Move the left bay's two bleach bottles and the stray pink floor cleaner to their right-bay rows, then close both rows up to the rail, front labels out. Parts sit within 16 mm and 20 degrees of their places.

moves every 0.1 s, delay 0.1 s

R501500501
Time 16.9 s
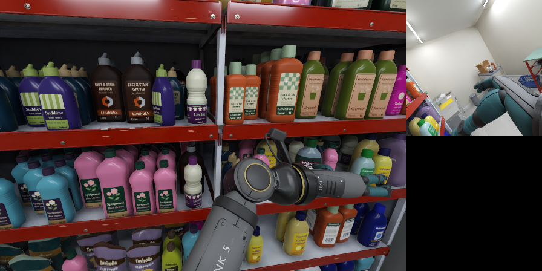C518 R568545324568520570572495431080t513490603i520589604m505590605e485587256 E498518

hold
Ri501500500
Rm501500500
Ri502500500m502500500
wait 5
R502497501
R502491501e500491500
R501482501e500482500
R501474501e500475500
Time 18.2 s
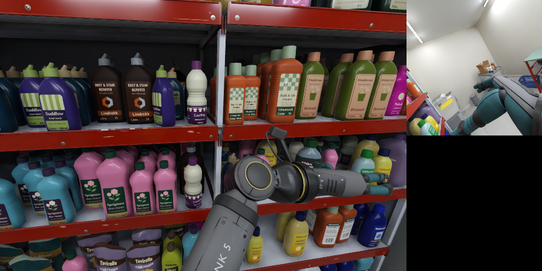C518 R568544324568520570572495431080t513490603i520589604m505590605e486587256 E498518

R501470501e502472501
R502471501e502473501
R502475501e501476500
R501478501e500478500
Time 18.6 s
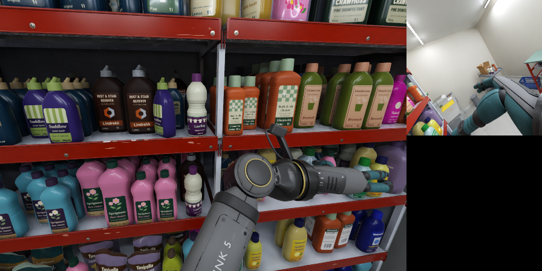C518 R568543324568521570572495431080t513490603i520589604m505590605e486586256 E498518

R501480501e499479500
R501484501e497481498
hold
hold
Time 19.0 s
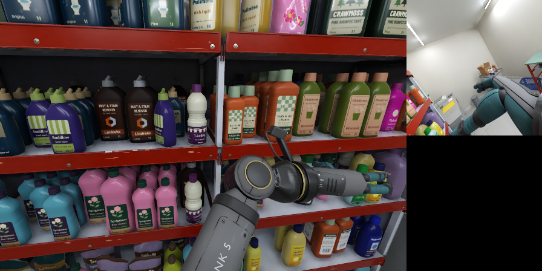C518 R568545324568520570573495431080t513490603i520589604m505590605e485587256 E498518

hold
hold
hold
hold
B495499500
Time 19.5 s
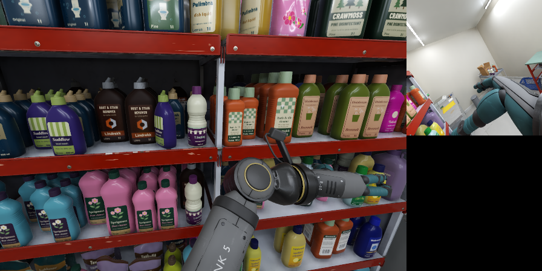C518 R568545324568520570572495431080t513490603i520589604m505590605e486587256 E498518

B484498500
B476497500
B479498500
hold
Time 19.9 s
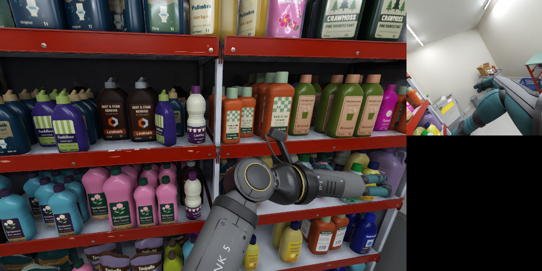C518 R568545324568520570572495431080t513490603i520589604m505590605e485587257 E498518

hold
hold
hold
hold
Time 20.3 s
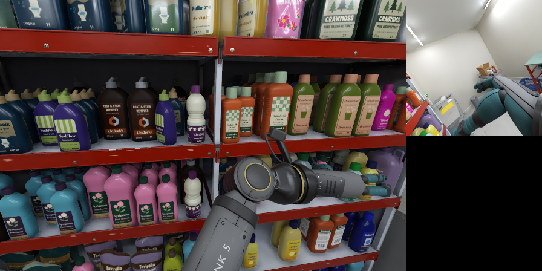C518 R568545324568520570572495431080t513490603i520589604m505590605e485587255 E498518

hold
hold
hold
R502501501499499501500
R504502503497498502500
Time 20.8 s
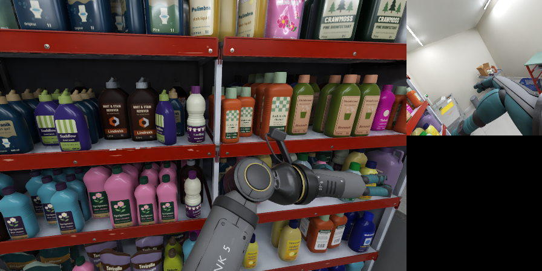C518 R568545324568521570573495432080t513490603i520589604m505590605e486587255 E498518

R507504505494496504500
R510506507491494506500
R513508509488492508500
R515512512485489510500
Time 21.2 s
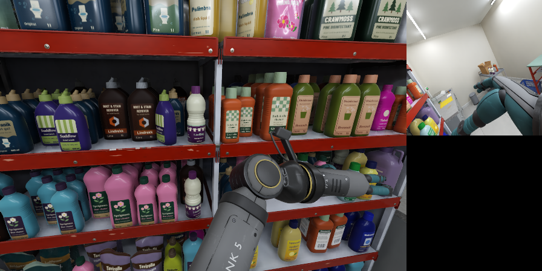C518 R571547326561533572578493437080t513490603i520589604m505590605e490583253 E498518

R517515516482486511500
R517520519479482512500
R512522520478476512500
R502521517481470511500
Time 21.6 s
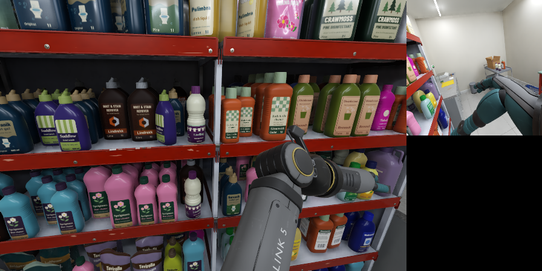C518 R575555332538559571590492458080t513490603i520589604m505590605e501573249 E498518

R493518515486465509500
R487517514488463507500
R485518516489461506500
R483521519490459505500
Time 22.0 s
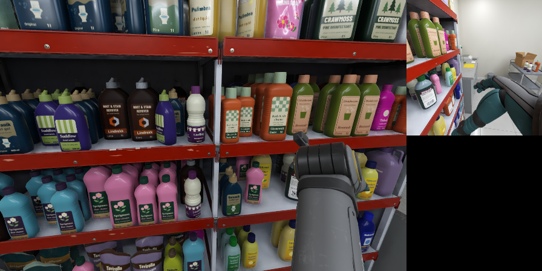C518 R570562337499573568600498504080t513490603i520589604m505590605e514568241 E498518

R480524522491457503500
R477527524492456501500e541491494
R474529525494457500500e542492499
R472530524497458499500e540493503
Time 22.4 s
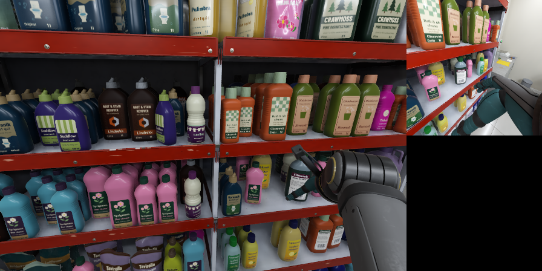C518 R560572345464579549583504556080t513490603i520589604m505590605e528564238 E498518

R472521517503463501500e534497499
R476505504512471506500e532504486
R483491493519478512500e533510474
R490486489522483518500e538515471
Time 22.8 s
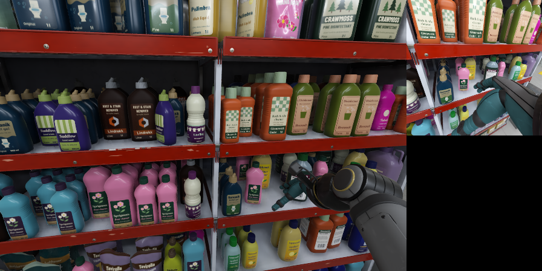C518 R550576347442572539554498584080t513490603i520589604m505590605e541565234 E498518

R496490491520486521500e542516475
R499497495517488522500e545518482
R501504499513490522500e545519489
R501510503510491522500e544519495
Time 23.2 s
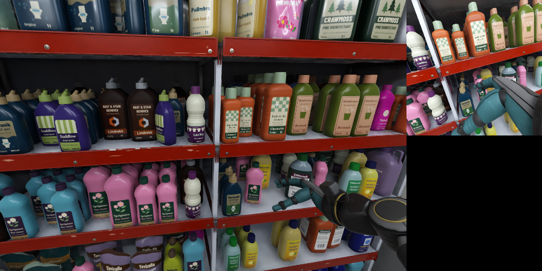C518 R548573345420543541541491591080t513490603i520589604m505590605e557571227 E498518

R501514506507493521500e541519500
R499517508504494520500
R498519508502495517500
R496519509500496515500
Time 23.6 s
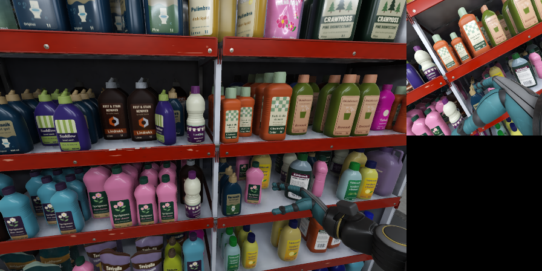C518 R547578347408518536535494593080t513490603i520589604m505590605e571578228 E498518

R496518508499497512500
R495515507499497509500
R496511505499498506500
R497507503
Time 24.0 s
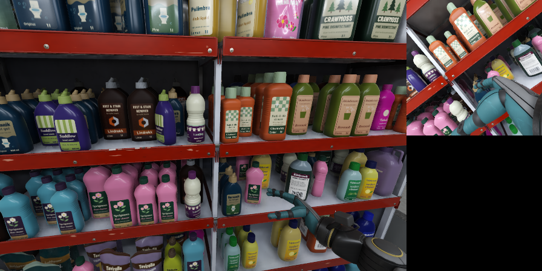C518 R546583349405506532532499595080t513490603i520589604m505590605e578582231 E498518

R499503502
R500501501500500501500
hold
hold
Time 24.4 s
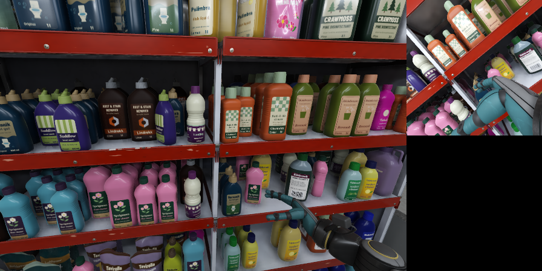C518 R545584349405505532532500595080t513490603i520589604m505590605e579583231 E498518

hold
hold
hold
R500500502
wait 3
B501499499
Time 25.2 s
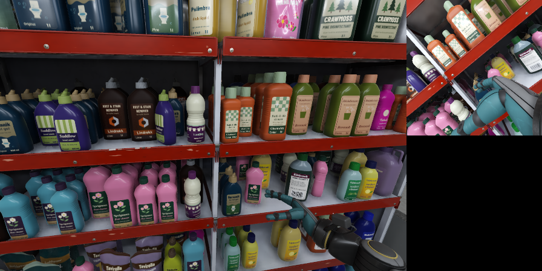C518 R545584349405505532532500595080t513490603i520589604m505590605e579582232 E498518

B508495494
B519487485
B531479476
B540473469
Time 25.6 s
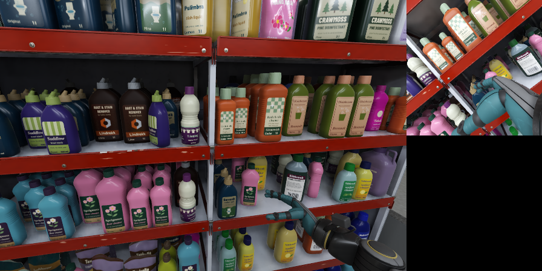C518 R545584350405505532532500595080t513490603i520589604m505590605e580582233 E498518

B546469464
B549466461
B548466461
B545469464
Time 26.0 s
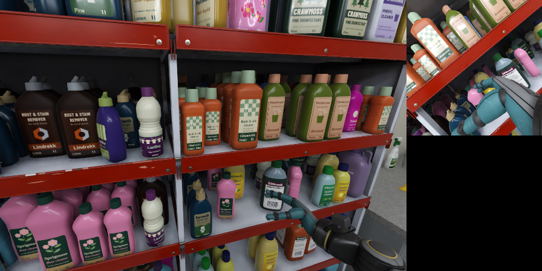C518 R545584349405505532532500595080t513490603i520589604m505590605e579582231 E498518

B539473469
B530480476
B519487485
hold
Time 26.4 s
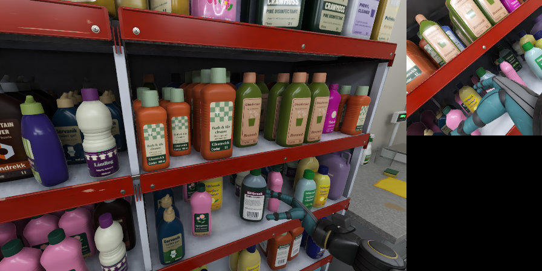C518 R545584349405505531531500595080t513490603i520589604m505590605e579583230 E498518

hold
hold
hold
hold
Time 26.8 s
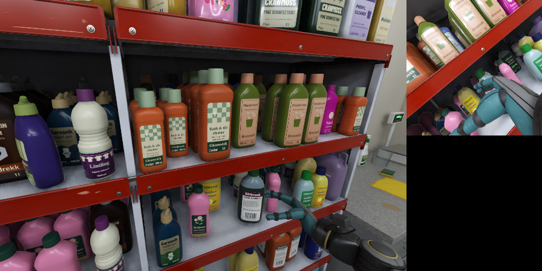C518 R545584349405505532532500595080t513490603i520589604m505590605e579582232 E498518

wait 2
E499503
E492521
E482547
E474568
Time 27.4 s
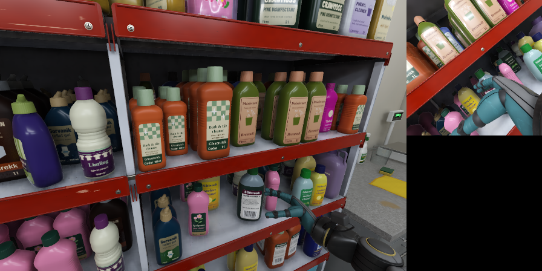C521 R543583350405505530530500595080t513490603i520589604m505590605e579581233 E497520

E473570
E480551
hold
hold
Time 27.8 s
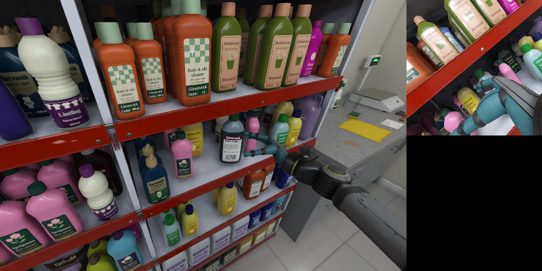C536 R530577355402505520520500598080t513490603i520589604m505590605e578575242 E491535

hold
hold
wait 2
R501500507t500502501i500495501m500498500
R503500514500499499500t500507501i500490501m500492500
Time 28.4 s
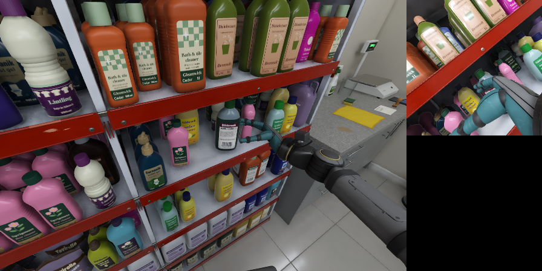C537 R529576355402505519519500598080t513490603i520589604m505590605e578575243 E491537

R507500528499499498500t500512501i500486501m500488500
R511501540499498497500t500512501i500495500m500488500
R514501552499498496500i500496500m500495500
R516501559499498495500i500501500
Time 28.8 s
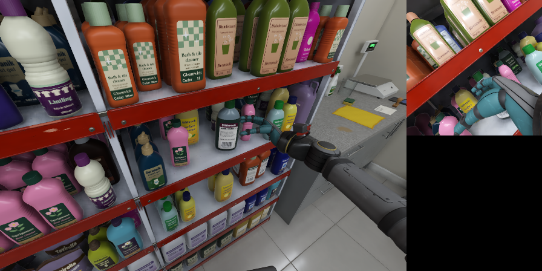C537 R532577366402508517517500599063t513502606i520577606m505577605e579571257 E491537

R517500562499498495500t500497499i500497500m500498500
R516500562500498495500t500496499i500499500
R515500558500499496500t500501499i500498500m500497500
R513501551500499496500t500506500
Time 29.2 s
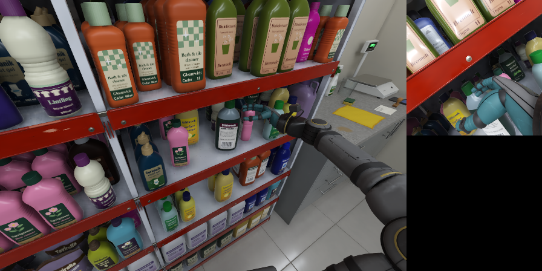C537 R538577387402514512513500599062t513501605i520575606m505575605e578573280 E491537

R509501538t500500499
R506501526499500498500t500502500m500498500
R503501514t500499500m501500500
Rt500501500m500501500
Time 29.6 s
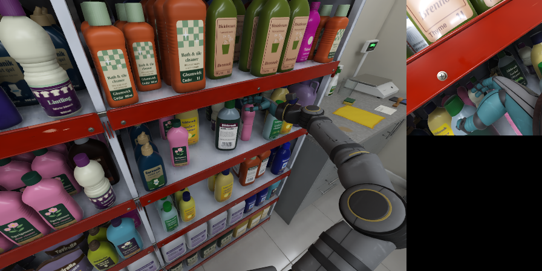C537 R542577400402517511511500599057t513504604i520575606m505573605e576577292 E491537

R500500501m500501500
hold
hold
R496499501
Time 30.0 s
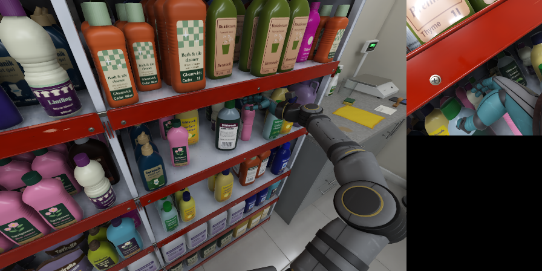C537 R542577401402517511512500599057t513505604i520575606m505574605e576577292 E491537

R491499502
R482499502
R475499503501500500500
R470498504
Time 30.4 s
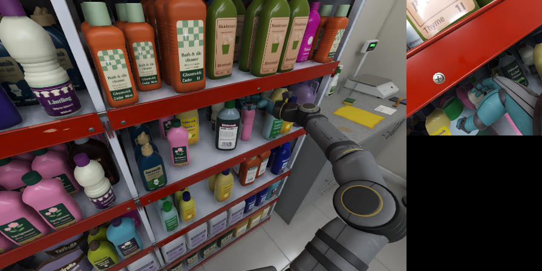C537 R537577402402517511512500599057t513505604i520575606m505574605e575576292 E491537

R470498504
R476498503
R484498502
R492499501
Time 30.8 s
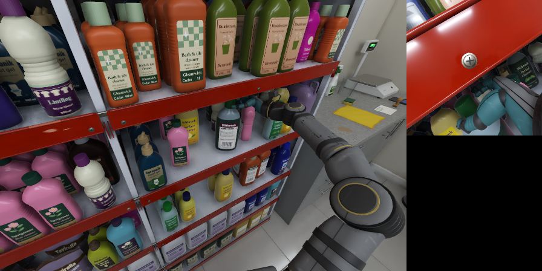C537 R528577403402517511511500599057t513505604i520575606m505574605e573575293 E491537

hold
hold
hold
Rt500505500i500496500m500495500
hold
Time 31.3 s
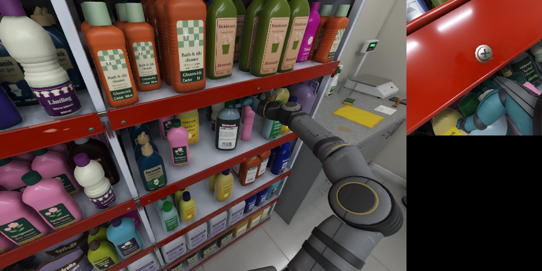C537 R526576403402517512512500599055t513505604i520574606m505573605e573575293 E491537

Rt500505500i500496500m500495500
Rt500505500i500496500m500495500
Rt500505500i500496500m500495500
Ri500496500m500495500
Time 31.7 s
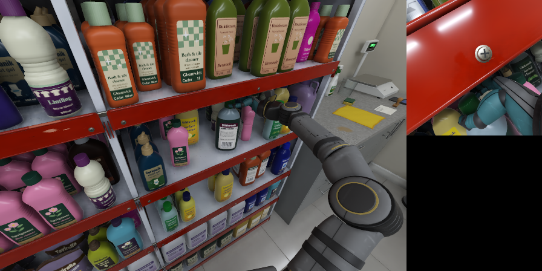C537 R526576403402517512512500599043t513512604i520568606m505567605e573575293 E491537

Rt500504500i500495500m500495500
Rt499504500i500495500m500495500
Rt500499500i500495500m500499500
Ri500494500
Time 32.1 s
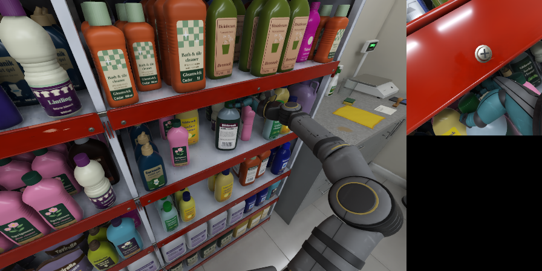C537 R526576403402517512512500599037t513513605i520562606m505564606e573575293 E491537

R500500500t500499500i500494500
Rt500507499i500497499m500496499
Rt501521496i499492498m500490497
Rt502532491i498486496m499485495
R500498500t502533489i498483495m499483494
R501494500t502533489i498482495m499482494
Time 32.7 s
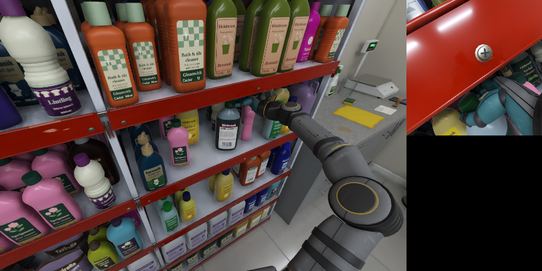C537 R526576403402517511512500599033t514516604i520561605m505562605e573575293 E491537

R501493500
R502493500500501500500
R504494499501503501500t503533488
R506495498501505501500
